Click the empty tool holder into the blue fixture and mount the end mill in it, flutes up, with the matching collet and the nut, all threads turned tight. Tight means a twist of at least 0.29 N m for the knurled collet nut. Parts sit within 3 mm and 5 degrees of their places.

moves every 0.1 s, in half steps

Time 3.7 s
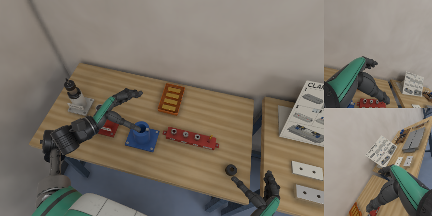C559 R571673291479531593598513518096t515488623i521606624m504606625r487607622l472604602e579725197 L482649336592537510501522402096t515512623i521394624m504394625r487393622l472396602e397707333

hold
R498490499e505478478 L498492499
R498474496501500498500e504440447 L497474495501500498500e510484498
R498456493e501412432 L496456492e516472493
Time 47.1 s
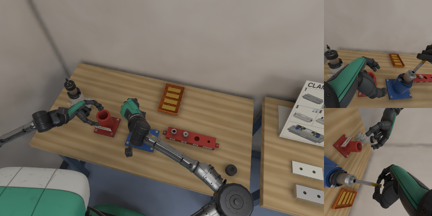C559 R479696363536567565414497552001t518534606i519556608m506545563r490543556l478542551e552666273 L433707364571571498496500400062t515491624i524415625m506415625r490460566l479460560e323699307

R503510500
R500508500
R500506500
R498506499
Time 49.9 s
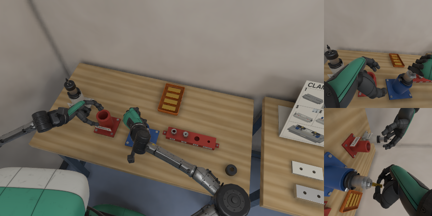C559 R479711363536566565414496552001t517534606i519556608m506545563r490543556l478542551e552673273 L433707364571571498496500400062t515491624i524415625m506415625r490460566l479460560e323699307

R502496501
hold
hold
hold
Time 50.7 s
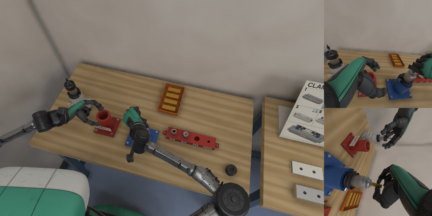C559 R479710363538566564416496553002t517534606i519556609m506545563r490543556l478542551e552673273 L433707364571571498496500400062t515491624i524415625m506415625r490460566l479460560e323699307

Rt500497500i500503500
R500496500t500497500i500503500
R500480500t500493501i499508499m500499503r500499502l500499502
R501460498t499489500i498513499m500499507r500497503
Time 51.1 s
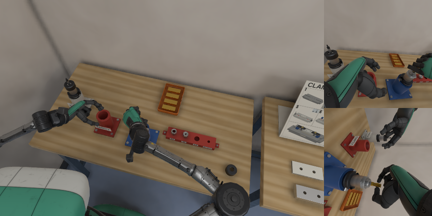C559 R479709363538566564416496554009t517529607i519561608m506544564r490542557l478542552e552673273 L433707364571571498496500400062t515491624i524415625m506415625r490460566l479460560e323699307

R505442497499500502500t498486501i497516499m500498507r500498506l501498505
R516436493498502503500t497485508i497516506m500500506r500499504l500499504
R549458483491504508500t498486514i498516514m500501505r500500503l500500503
R581488473484508513500t500491513i499511513m500501503r500500502l500500502
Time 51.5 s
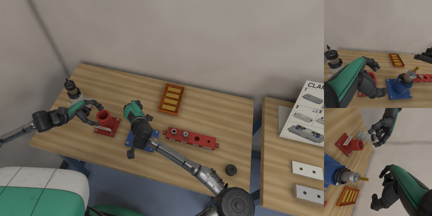C559 R484698361537569562416496555038t514511616i515584616m506543572r490540562l478540557e554669268 L433707364571571498496500400062t515491624i524415625m506415625r490460566l479460560e323699307

R599506466483510515500t499496505m500500502r500500502
R602510466483510515500t499500501r500500502l500500501
R602512466482510516500t499499500r500500502l500500501
R599512466482510516500t501498500
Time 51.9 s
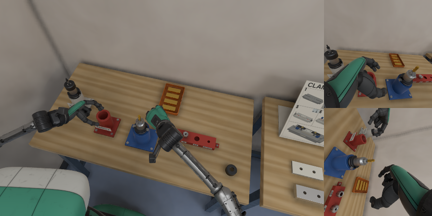C559 R505700353532581550421494561044t513507621i515588623m506543574r490540565l478540558e559672250 L433707364571571498496500400062t515491624i524415625m506415625r490460566l479460560e323699307

R599514466480510515500t500499500
R600518468480510515500l501499501
R600524468483508515500
R597528468484508513500t501500500
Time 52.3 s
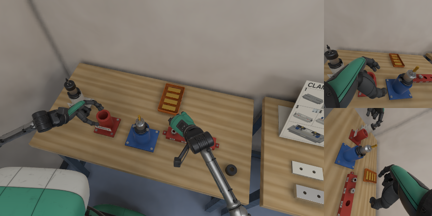C559 R526705346525590536426494567045t513506621i515588623m506543574r490540566l479539559e560674236 L433707364571571498496500400062t515491624i524415625m506415625r490460566l479460560e323699307

R595534468483510512500
R593540470483510512500
R591546470484508513500
R588550470484508513500
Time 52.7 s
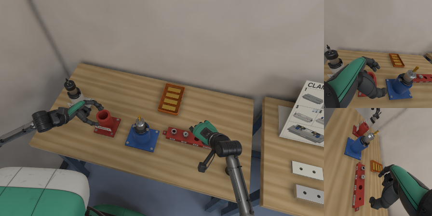C559 R545713339518595524431495572045t514506621i515588623m506543574r490540566l479539560e560675229 L433707364571571498497500400062t515491624i524415625m506415625r490460566l479460560e323699307

R587554472486508512500
R585558471487508510500
R582562471487506510500
R580564474488506508500
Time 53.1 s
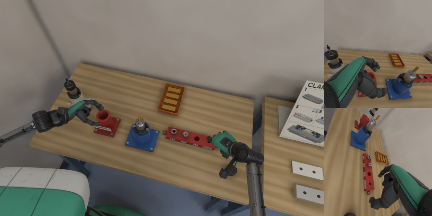C559 R563726332510599513435496576045t515506621i515588623m506543574r490540566l479539560e559676228 L433707364571571498497500400062t515491624i524415625m506415625r490460566l479460560e323699307

R580566474488506508500
R578566473488506508500
R574562475488506508500
R568558475491506508500e507504536
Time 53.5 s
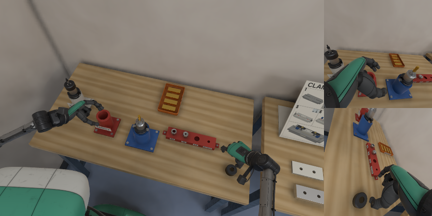C559 R579740326503600504439499579045t515506621i515588623m506543574r490540566l479539560e560678233 L433707364571571498497500400062t515491624i524415625m506415625r490460566l479460560e323699307

R553546481492504507500
R537526489495504503500
R516516493
R506504499
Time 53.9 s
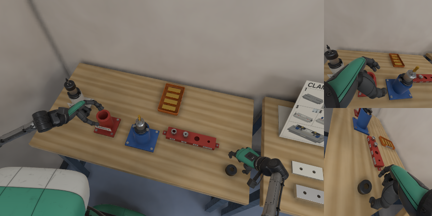C559 R588747323499600500441499581045t515506621i515588623m506543574r490540566l479539560e560678239 L433707364571571498497500400062t515491624i524415625m506415625r490460566l479460560e323699307

R500500500
hold
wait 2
Rt499499500i500501500m500500501
Rt501495502i502505502m499501512
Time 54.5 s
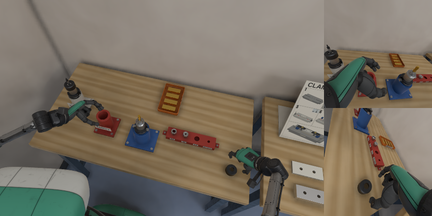C559 R588747323500600500441500581046t514505622i515589623m506543575r490540566l479539560e560678239 L433707364571571498496500400062t515491624i524415625m506415625r490460566l479460560e323699307

Rt501489503i505510503m498513534
Rt502487502i507513502m499544546
Rt500489500i506511500m501557535
Rt500493499i504506499m502544514
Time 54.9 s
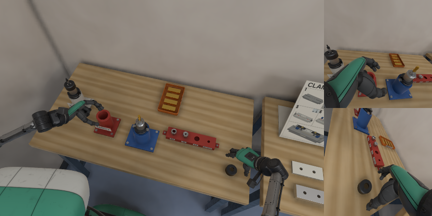C559 R588747323500600500441500581094t515490624i523605624m506592626r490540566l479539560e560678239 L433707364571571498496500400062t515491624i524415625m506415625r490460566l479460560e323699307

Rm501523501
hold
hold
R492510494t499507502i500497501m500497500
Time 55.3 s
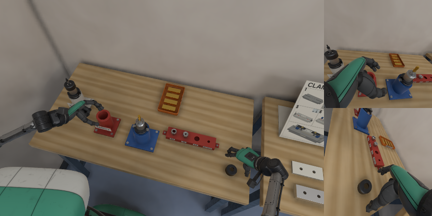C559 R588747323500600500441500581096t516488623i524606624m506606625r490540566l479539560e560678239 L433707364571571498496500400062t515491624i524415625m506415625r490460566l479460560e323699307

R486522486t499513501i500492501m500491500
R483532483t500515501i500489501m500488500
R484534488t500511500i500488500m500488500
R489534491t500503500i500490500m500495500
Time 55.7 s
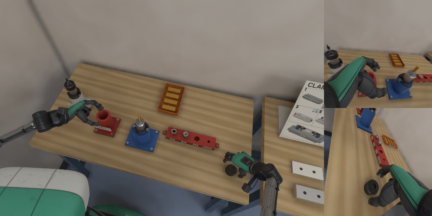C559 R584754320500600500441500581072t515504625i524591626m506592625r490540566l479539560e560679236 L433707364571571498496500400062t515491624i524415625m506415625r490460566l479460560e323699307

R494534495t500503500i500496500m500495500
R498530499i500501500m500499500
R500524500t500507500i500501500m500498500r500500499l500500499
R498514499t500499500r500501500l501500500
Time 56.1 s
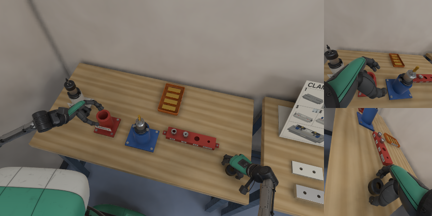C559 R584760319500600500441500581066t515508625i524590626m506589625r490540565l479539559e560680237 L433707364571571498497500400062t515491624i524415625m506415625r490460566l479460560e323699307

Rt500503500i500497500m500497500l500500499
R500500500t500498500i500499500m500498500r500500501l500500501
Rt500502500
Rt500498500i500499500
hold
Rt500501500m500497500
R499498502t500504500i500496500m500495500
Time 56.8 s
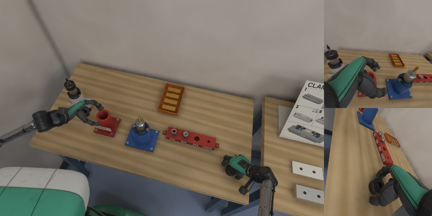C559 R584760319500600500441500581064t515508625i524587626m506586625r490540566l479539560e560680237 L433707364571571498496500400062t515491624i524415625m506415625r490460566l479460560e323699307

R499498504m500495500
Rt500503500i500496500m500495500
Rt500503500i500496500m500495500
Rt500503500i500495500m500495500
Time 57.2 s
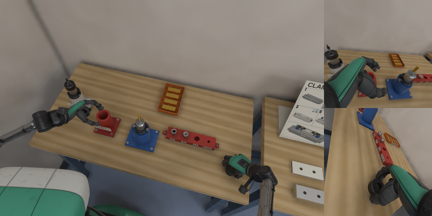C559 R584760320500600500441500581053t515512625i524581626m506579626r490540566l479539560e560681238 L433707364571571498496500400062t515491624i524415625m506415625r490460566l479460560e323699307

Rt500504500i500495500m500495500
Rt500504500i500495500m501495500
Rt500499500i500495500m501495500
Ri500494500m500499500
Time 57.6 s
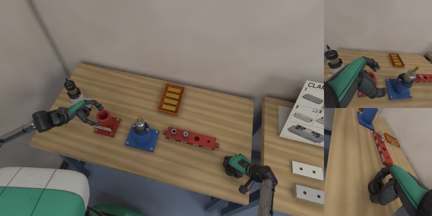C559 R584760320500600500441500581047t515513625i524575626m507574626r490540566l479539560e560681238 L433707364571571498497500400062t515491624i524415625m506415625r490460566l479460560e323699307

Ri500494500
Rt500501500i500499500m500498500
Rt501512499i500496499m500494498r500500498l500500499
Rt501522497i499491498m500490497r500500497l500500497
Rt502528494i499487497m499487496r500500497l501500497
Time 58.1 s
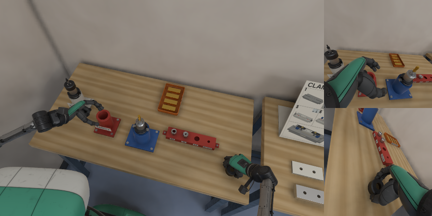C559 R584760320500600500441500581043t515514625i524572626m506573625r490540564l479539558e560681238 L433707364571571498496500400062t515491624i524415625m506415625r490460566l479460560e323699307

Rr500500497l501501497
R500496500t502528494i498486497m500485496r500500497
R500482500r500500497l500500498
R499464502t501524495i498487497m500487496r500500497l500500498
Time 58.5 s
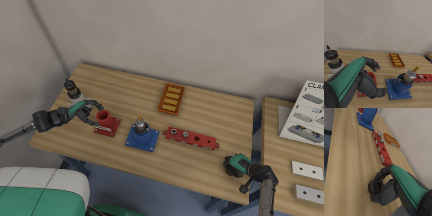C559 R584758320500600500441500581043t516515625i524572626m507573626r490540561l479540555e560680237 L433707364571571498496500400062t515491624i524415625m506415625r490460566l479460560e323699307

R496450502500498500500t500520497i499490498m499489497l500500498
R489440501500494500500t501521496i499489497m499488496r500501497l500501498
R470432509500484500500t501524495i499488497m500487496l500501498
R452426518500472500500t502527494i498487497m500486495l500501498
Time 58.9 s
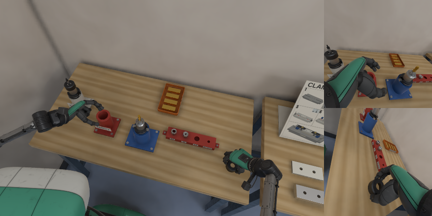C559 R579745321500600501434500575043t515514625i524572625m506572626r490541557l478541552e560678234 L433707364571571498496500400062t515491624i524415625m506415625r490460566l479460560e323699307

R441424522500466500500t502528494i498487497r499501499
R437424524500464500500l500501499
R437424524498462499500r500501499
R437424524499462502500
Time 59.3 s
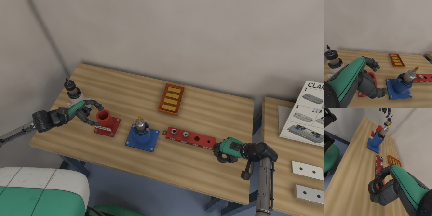C559 R567729326501600501416500555043t515514625i524572625m506572626r490542556l478542551e560677238 L433707364571571498497500400062t515491624i524415625m506415625r490460566l479460560e323699307

R437424524499464502500e502482540
R437424524500464500500r500501499
R437422524500464500500
R436426523499464502500
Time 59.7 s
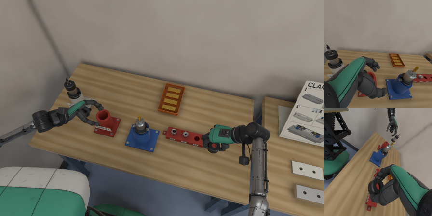C559 R553713332500600500405500531043t515514625i524572625m506572626r490543556l478542551e560673246 L433707364571571498497500400062t515491624i524415625m506415625r490460566l479460560e323699307

R433430523500464500500
R428438527500464500500
R419450530500464500500
R413460532500464500500e481478562
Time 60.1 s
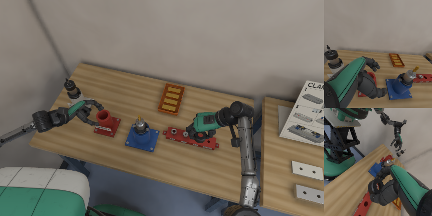C559 R540702337500600501400500508043t515514625i524572625m506572626r490543556l478542551e558669258 L433707364571571498497500400062t515491624i524415625m506415625r490460566l479460560e323699307

R408476534500466500500e477476564
R404486536500466500500
R402494537499468502500
R402500537499470502500
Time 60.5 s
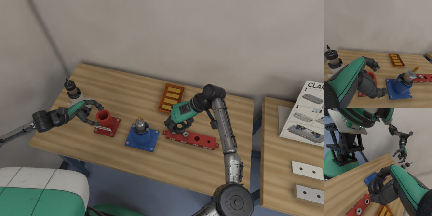C559 R517698345500600500402500480043t515514625i524572625m506572626r490543556l478542551e552666272 L433707364571571498497500400062t515491624i524415625m506415625r490460566l479460560e323699307

R403500535500470500500
R403500535501468498500e452492567
R402500537502468501500e443488567
R403500538502470501500e436490567
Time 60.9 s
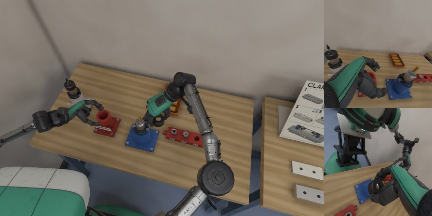C559 R496699353500600500410500457043t515514625i524572625m506572626r490543556l478542551e541664288 L433707364571571498497500400062t515491624i524415625m506415625r490460566l479460560e323699307

R406500535500470500500e428496568
R414500531500472500500e426496561
R434500524502480501500
R458498515503486500500
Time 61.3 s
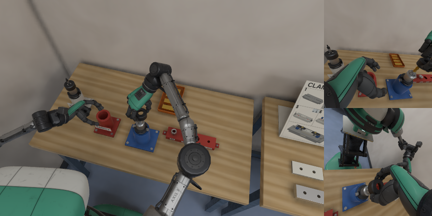C559 R480699360500600500419500442043t515514625i524572625m506572626r490543556l478542551e526663300 L433707364571571498497500400062t515491624i524415625m506415625r490460566l479460560e323699307

R481500505
R494498501
R500498500
hold
hold
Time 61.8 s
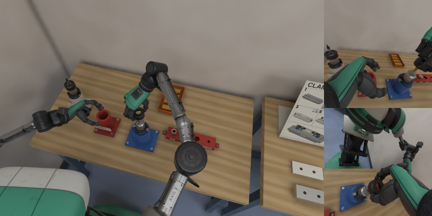C559 R479699360500600500420500440043t515514625i524572625m506572626r490543556l478542551e523663302 L433707364571571498496500400062t515491624i524415625m506415625r490460566l479460560e323699307

R500500500
R500504500
R500508500
R500510500
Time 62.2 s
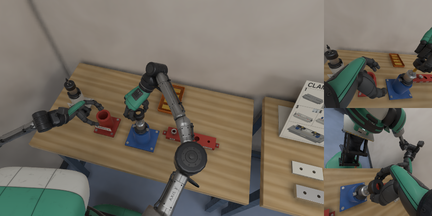C559 R478701360500600500420500440043t515514625i524572625m506572626r490543556l478542551e524664302 L433707364571571498497500400062t515491624i524415625m506415625r490460566l479460560e323699307

R500510500
R500510500
R500510500
R501510498500498500500
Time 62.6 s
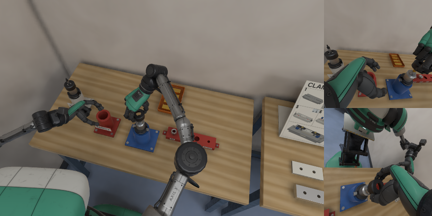C559 R478703360500600500420500440043t515514625i524572625m506572626r490543556l478542551e524665302 L433707364571571498497500400062t515491624i524415625m506415625r490460566l479460560e323699307

R501510498500494500500
R501510498500490500500
R500510500500486500500
R498510499500484500500
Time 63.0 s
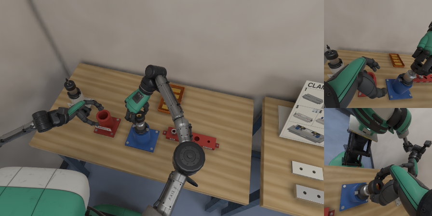C559 R479706360500600500425500434043t515514625i524572625m506572626r490543556l478542551e523667303 L433707364571571498497500400062t515491624i524415625m506415625r490460566l479460560e323699307

R498510499500484500500
R501510498501484498500
R501510498501486498500
R501510498500486500500
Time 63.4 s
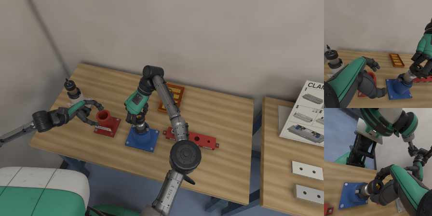C559 R479708360500600500433500426043t515514625i524572625m506572626r490543556l478542551e520668304 L433707364571571498497500400062t515491624i524415625m506415625r490460566l479460560e323699307

R501510498500484500500
R500510500500484500500e486496504
R498508499498484499500
R500508497501484498500
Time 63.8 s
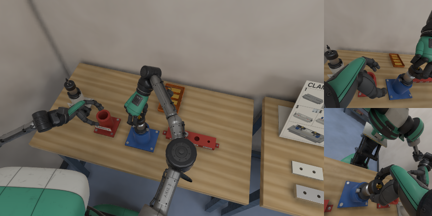C559 R479710360500600500443500418043t515514625i524572625m506572626r490543556l478542551e517668306 L433707364571571498497500400062t515491624i524415625m506415625r490460566l479460560e323699307

R501512498501486498500
R501510498500486500500
R500510500500484500500
R500510500500484500500
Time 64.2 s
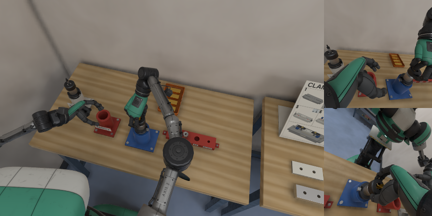C559 R479713360500600500452500412043t515514625i524572625m506572626r490543556l478542551e515669307 L433707364571571498497500400062t515491624i524415625m506415625r490460566l479460560e323699307

R501510498500488500500
R501510498501492498500
R501510498501494498500
R500510497
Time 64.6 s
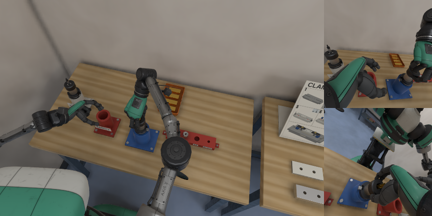C559 R479715360500600500458500409042t515514625i524571625m506571625r490543556l478542551e514670307 L433707364571571498497500400062t515491624i524415625m506415625r490460566l479460560e323699307

R501498498
hold
hold
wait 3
R501498498500502500500
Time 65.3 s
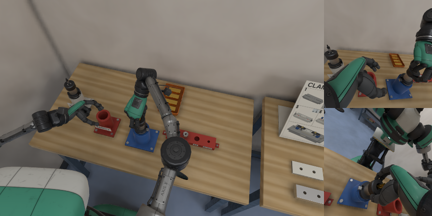C559 R479715360500600500457500409042t515514625i524570625m506571625r490543556l478542551e513670307 L433707364571571498497500400062t515491624i524415625m506415625r490460566l479460560e323699307

R498498499500516500500t502526495i498490498m501489497
R497498500500536500500t502524495i498491498m501490497
R498498503500568500500t502523496
R498496503500594500500t502522496i499491498m500491497e581504457
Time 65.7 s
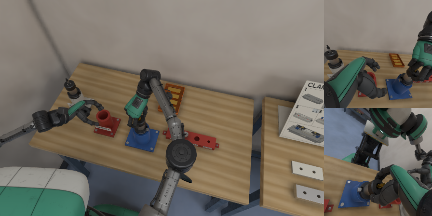C559 R479715360501600500441500419043t515514625i523571625m507572625r490543556l478542551e519671305 L433707364571571498496500400062t515491624i524415625m506415625r490460566l479460560e323699307

R499496504500608503500t502521496i499491498
R501494506500610503500t502520497e593494429
R501494506500610503500t502519497
R502494507500610503500e570480428
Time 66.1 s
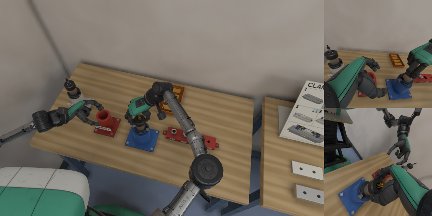C559 R478715361501600499400501494043t516514624i524572625m507573625r490543556l478542551e538670292 L433707364571571498496500400062t515491624i524415625m506415625r490460566l479460560e323699306

R503492505503608502500
R503492505503604502500e543458437
R503492505503598502500e525450453
R503492505502592501500e508442468
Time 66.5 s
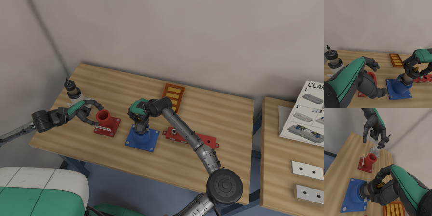C559 R478715361501600499424501565043t517514625i524572625m507573625r490543556l478542551e547662280 L433707364571571498496500400062t515491624i524415625m506415625r490460566l479460560e323699306

R502492504500588503500
R503492502500586503500
R503494502500588500500
R503494502500596500500
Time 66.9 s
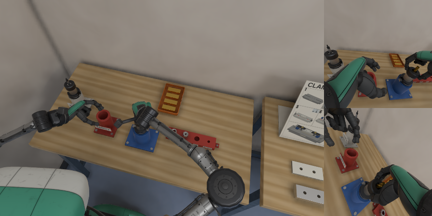C559 R479715362500600500470500596043t517514625i524572625m507573625r490543556l478542551e544653279 L433707364571571498496500400062t515491624i524415625m506415625r490460566l479460560e323699307

R503494500499604502500
R503496500499608502500t499518497i498491499m499491498
R503496500499610502500e430476559
R504496498497610500500
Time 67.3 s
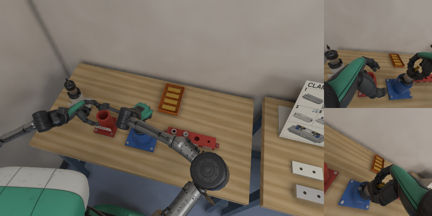C559 R480715362499600501554500584043t515514625i524572626m507572626r490543556l478542551e533648289 L433708364571571498497500400062t515491624i524415625m506415625r490460566l479460560e323699307

R504498495497610500500e418490557
R502498494496610502500
R502500494496608502500e427512547
R501500493496608502500e426502535
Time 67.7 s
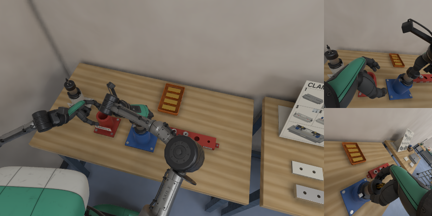C559 R480715362500600501598500519043t515514625i523571626m507572626r490543556l478542551e517648301 L433708364571571498497500400062t515491624i524415625m506415625r490460566l479460560e323699307

R501500493498608503500
R499500492498608503500e440514527
R498500493498604503500e447510519
R498498496499568502500
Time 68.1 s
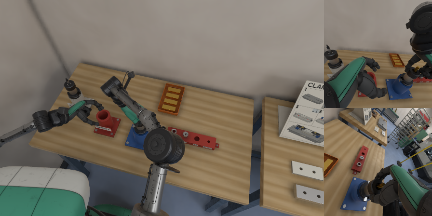C559 R480715361501600500582500443043t516513625i523571626m507572625r490543556l478542551e503650306 L433708364571571498497500400062t515491624i524415625m506415625r490460566l479460560e323699307

R498498496499526502500
hold
hold
R498500499502496501500t500515498i499494498m500494498
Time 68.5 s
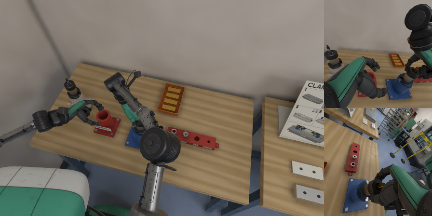C559 R480715361501600499575499434043t516513625i523571626m507572626r490543556l478542551e501652307 L433708364571571498496500400062t515491624i524415625m506415625r490460566l479460560e323699307

R497502500502486501500t500506499i500498499m500497499
R499502502502448501500t500499500i500501500m500501500
R499500504503408502500e532460477
R499500504503390500500t499498500i500501500m500502500
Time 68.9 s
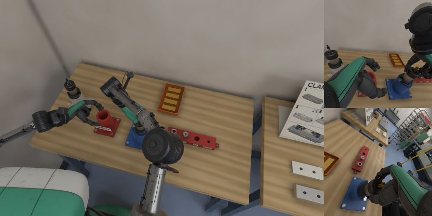C559 R480715361500600500593500463047t517512624i524574626m507574626r490543556l478542551e504648305 L433707364571571498496500400062t515491624i524415625m506415625r490460566l479460560e323699306

R498498506504386498500t500497500i500501500m500502500
R496498505503384500500t500495500i500505500m500505500r500500501l500500501e562466458
R498496503501386498500t499495500i500510500m500510500r500500503l500498504
R497496500501388498500t499499500i500508500r500497505l500499503e574484449
